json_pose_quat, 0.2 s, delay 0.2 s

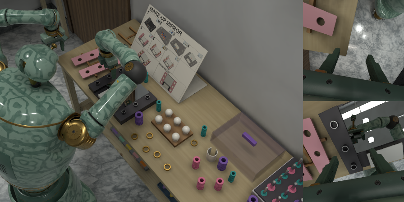R 532 -24 107, 0 0 -100, -37 -93 0, 71. L 466 282 106, -6 2 -100, -97 24 7, 60. Base. Camera -299 -919 1438, 48 37 -79, 61 -79 0
{"right": {"position": [0.532, -0.024, 0.107], "rotation": [0.002, 0.982, -0.188, 0.002], "gripper": 0.071}, "left": {"position": [0.466, 0.282, 0.106], "rotation": [0.020, 0.614, -0.788, -0.027], "gripper": 0.060}, "base": [0.000, 0.000, 0.000]}

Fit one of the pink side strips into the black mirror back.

{"right": {"position": [0.532, -0.023, 0.107]}, "left": {"position": [0.466, 0.283, 0.106]}, "base": [0.025, 0.095, 0.000]}
